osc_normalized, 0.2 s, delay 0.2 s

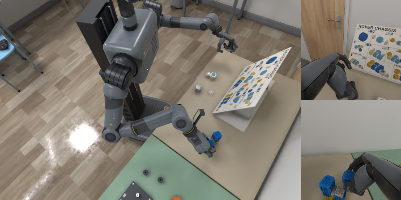R 501 -308 125, 39 29 -87, 59 -81 0, 32, tips 17 20 124, 26 69 125, 6 69 124, -14 43 56. L 501 302 115, 18 -65 -74, -97 -25 -1, 22, tips 17 -20 108, 26 -73 109, 6 -44 75, -13 -40 66. Base. Camera 404 -598 1003, -25 44 -86, 94 32 -11

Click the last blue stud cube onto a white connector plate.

[-0.011, 0.086, -0.012, -0.001, 0.004, 0.012, 0.63, 0.000, 0.000, 0.000, 0.000, 0.000, 0.000, 0.000, 0.000, 0.000, 0.000, 0.000, 0.000, 0.000, 0.000, 0.000, 0.000, 0.000, 0.000, 0.54, 0.000, 0.000, 0.000, 0.000, 0.000, 0.000, 0.000, 0.000, 0.000, 0.000, 0.000, 0.000, 0.000, 0.000, 0.000]
